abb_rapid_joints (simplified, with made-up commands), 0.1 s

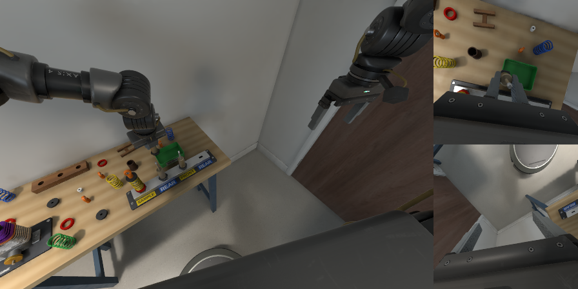R joints -10 137 18 126 -61 37 148, 375 -416 304, 0 0 -100, 0 100 0, 110. L joints 111 10 -119 104 -71 -6 25, 573 140 133, 36 16 -92, 41 -91 0, 23. Torso joints 741. Base. Camera 127 -18 584, 64 -16 -75, -23 -97 0
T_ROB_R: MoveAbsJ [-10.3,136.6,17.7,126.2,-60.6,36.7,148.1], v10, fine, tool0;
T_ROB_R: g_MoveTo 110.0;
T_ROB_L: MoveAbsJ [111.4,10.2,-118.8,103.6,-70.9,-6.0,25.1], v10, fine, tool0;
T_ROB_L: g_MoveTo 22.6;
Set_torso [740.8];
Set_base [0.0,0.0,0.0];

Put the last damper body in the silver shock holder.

T_ROB_R: MoveAbsJ [-10.2,136.6,17.7,126.2,-60.7,36.8,148.0], v10, fine, tool0;
T_ROB_L: MoveAbsJ [111.7,0.3,-118.0,98.9,-71.0,-2.6,30.4], v400, fine, tool0;
T_ROB_L: g_MoveTo 0.2;
Set_torso [740.0];
